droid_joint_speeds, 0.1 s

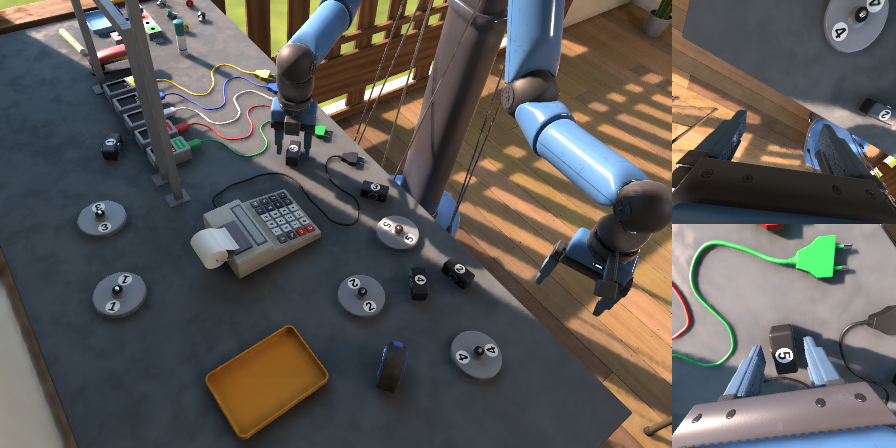R joints -39 26 66 0 -92 -17, 476 109 900, 0 0 -100, -83 56 0, 52. L joints 72 27 78 0 -105 134, 243 704 975, 0 0 -100, 42 -91 0, 94. Torso joints 793. Base. Camera 877 850 1678, -38 -50 -78, -86 50 9

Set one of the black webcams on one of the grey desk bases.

[0.00, 0.01, -0.08, 0.00, 0.07, 0.00, 0.45, 0.00, 0.00, 0.00, 0.00, 0.00, 0.00, 0.00, 0.000, 0.000, 0.000, 0.00]
